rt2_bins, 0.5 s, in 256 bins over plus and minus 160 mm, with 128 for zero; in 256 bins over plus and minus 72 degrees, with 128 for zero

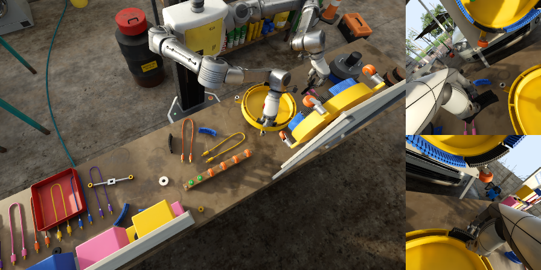R 640 99 120, 2 -1 -100, 70 -72 2, 14, tips 16 34 134, 26 65 136, 6 65 136, -11 47 61. L 592 401 193, 0 0 -100, -97 -25 0, 5, tips 17 -40 134, 25 -61 135, 6 -60 135, -11 -47 60. Base. Camera 939 -448 1024, -39 21 -90, 48 88 0

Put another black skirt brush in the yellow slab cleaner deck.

0 130 105 152 126 126 131 186 128 126 128 128 130 127 128 132 128 128 126 134 133 117 134 128 127 136 255 128 128 128 128 128 128 128 128 128 128 128 128 128 128 128
